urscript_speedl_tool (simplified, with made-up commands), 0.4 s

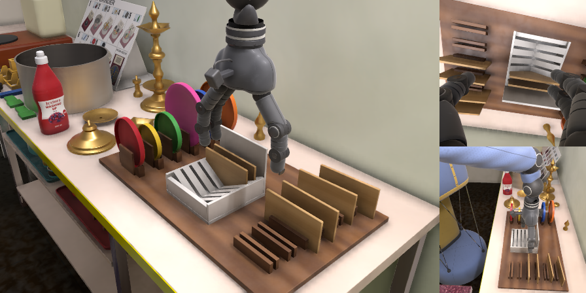R 39 339 631, 0 100 -1, -73 0 69, 129, tips 0 -77 177, 15 75 178, -15 75 178. Camera 471, 0 47 88, 100 0 0

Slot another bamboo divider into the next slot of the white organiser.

speedl(in_tool([0.029, -0.204, 0.016, -0.01, -0.01, 0.00]), a=5)
rq_move(39)
set_thumb([0.000, 0.000, 0.000])
set_index([0.000, 0.000, 0.000])
set_middle([0.000, 0.000, 0.000])
